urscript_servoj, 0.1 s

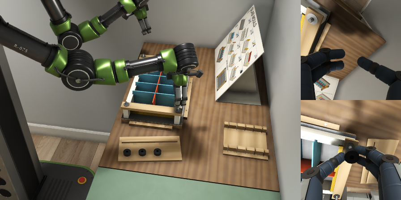R joints -19 44 54 37 -97 94, 661 39 990, 2 -6 -100, 34 -94 7, 17, tips 0 -18 145, 12 17 147, -12 16 147. L joints 26 8 114 -45 -106 -102, 449 488 1020, 17 13 -98, -49 87 3, 21, tips 0 20 129, 12 -18 130, -12 -18 131. Torso joints 711. Base. Camera 730 -963 1833, -13 75 -64, 99 17 0
servoj([-0.3327, 0.7638, 0.9496, 0.6372, -1.6890, 1.6455]) # right
rq_move(220) # right
set_thumb([0.000, -0.018, 0.145]) # right
set_index([0.012, 0.017, 0.147]) # right
set_middle([-0.012, 0.016, 0.147]) # right
servoj([0.4508, 0.1440, 1.9888, -0.7802, -1.8526, -1.7720]) # left
rq_move(213) # left
set_thumb([0.000, 0.020, 0.129]) # left
set_index([0.012, -0.018, 0.130]) # left
set_middle([-0.012, -0.018, 0.131]) # left
set_torso([0.711])
set_base([0.000, 0.000, 0.0000])

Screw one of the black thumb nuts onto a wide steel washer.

servoj([-0.3302, 0.7593, 0.9272, 0.6419, -1.6655, 1.6258]) # right
rq_move(250) # right
set_thumb([0.000, -0.008, 0.141]) # right
set_index([0.012, 0.008, 0.144]) # right
set_middle([-0.012, 0.007, 0.144]) # right
set_thumb([0.000, 0.020, 0.130]) # left
set_middle([-0.012, -0.018, 0.130]) # left
set_base([0.000, 0.000, -0.0001])
